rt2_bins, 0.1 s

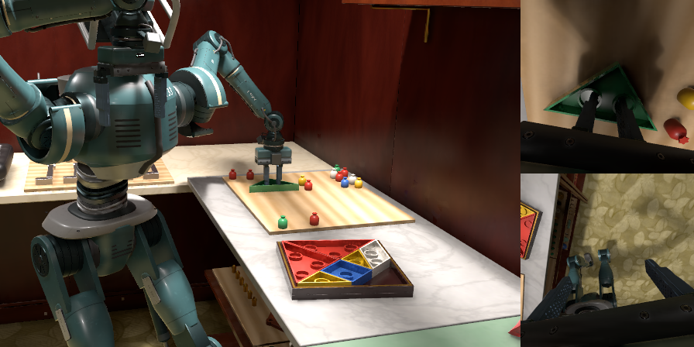R 355 -217 399, 0 0 -100, 0 -100 0, 110. L 9 589 28, 1 0 -100, 57 82 0, 27. Base. Camera 1242 -884 600, -63 73 -27, 75 66 3

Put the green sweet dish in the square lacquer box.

0 128 128 128 128 128 128 0 128 128 132 128 128 128 254 128 128 128
